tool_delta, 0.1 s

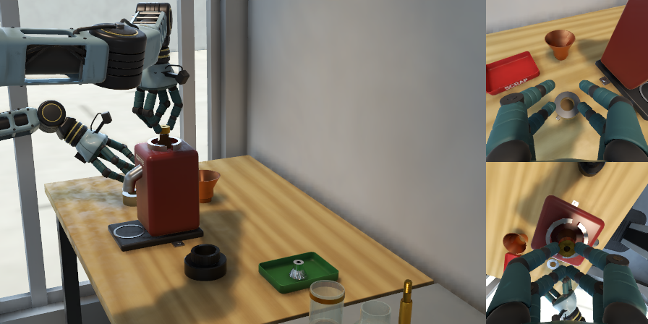R -178 397 1394, 0 100 0, -65 0 -76, 17, tips 19 -17 130, 19 17 130, -19 4 127, -19 -7 127. L -275 556 1554, 81 59 -2, -3 0 -100, 32, tips 19 24 131, 19 -24 131, -19 -25 131, -19 24 131. Base. Camera 642, 0 33 95, 100 -1 0

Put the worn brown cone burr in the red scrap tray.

R504511500500500426485t500514494i500480491m500488493r500512493 L500500500500500500501t500500500i500500500m500500500r500500500 B500500500
